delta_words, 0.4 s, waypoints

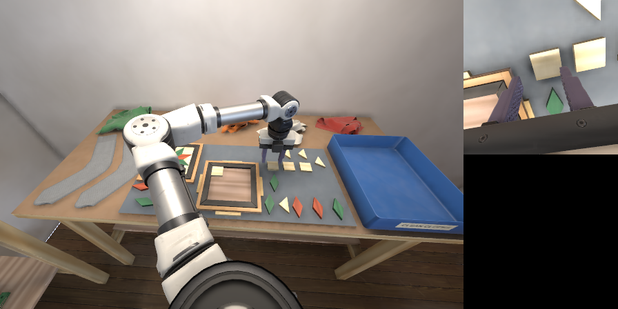R 149 487 463, 0 100 1, 100 0 -6, 50. Base. Camera 546, 0 71 71, 100 0 0

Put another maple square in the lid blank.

R right 9 down 4 away 3 tipaway 0 B500500500
